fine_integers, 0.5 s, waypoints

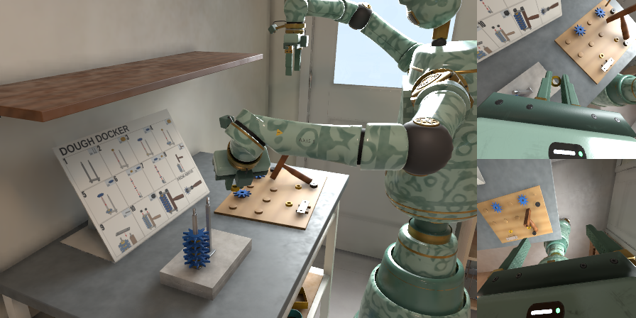R 495 -120 361, 0 0 -100, 0 -100 0, 110. L 480 473 184, 36 -53 -77, -82 -57 1, 19. Base. Camera 179 1216 552, 34 -87 -36, -93 -36 -1
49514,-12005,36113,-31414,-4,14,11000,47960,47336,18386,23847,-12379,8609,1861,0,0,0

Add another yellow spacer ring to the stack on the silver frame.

49521,-12016,36106,-31416,-4,13,11000,51975,59267,20231,26828,-7917,9647,1065,-4,-1,0
